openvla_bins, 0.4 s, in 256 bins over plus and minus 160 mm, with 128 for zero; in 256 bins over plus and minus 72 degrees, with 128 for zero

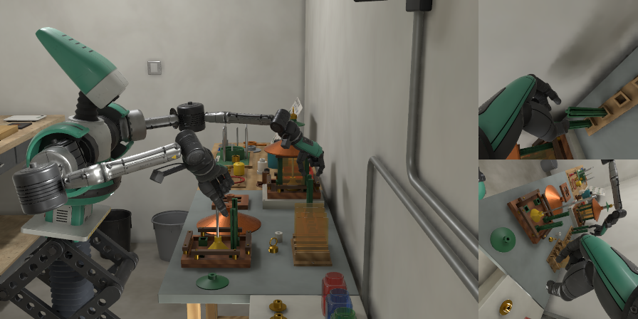R -40 120 1467, 47 85 25, -9 -23 97, 23, tips 15 21 124, 15 73 125, 7 43 74, -10 40 66, -21 39 60. L 245 45 2018, 4 83 55, -100 -1 8, 19, tips 15 -23 124, 15 -70 125, 6 -43 74, -10 -40 66, -22 -39 60. Base. Camera 700, -1 -97 -23

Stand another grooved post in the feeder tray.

128 128 128 128 128 128 62 128 128 128 128 128 128 128 128 128 128 128 128 128 128 128 129 151 133 128 126 128 49 128 128 128 128 128 128 128 128 128 128 128 128 128 128 128 128 128 128
